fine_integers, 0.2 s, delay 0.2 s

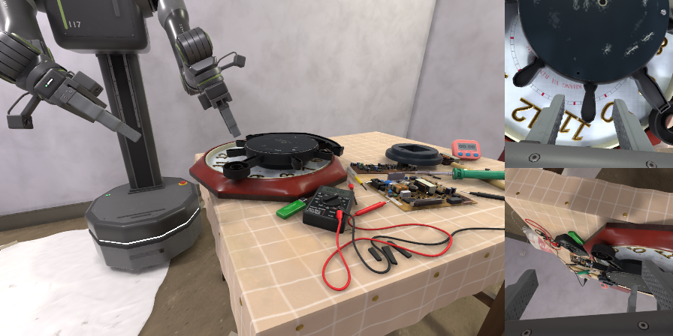R 676 111 715, 30 74 -60, -92 7 -38, 110. L 576 344 673, 7 36 -93, 100 -9 5, 50. Camera 1150 207 795, -89 28 -36, 32 95 -3
67586,11112,71467,-16720,14985,3781,11000,57636,34372,67279,-21210,-19570,-4503,5001

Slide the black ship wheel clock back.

67577,11132,71483,-16722,14988,3774,11000,54935,35119,76231,-22393,-20681,-6563,9001
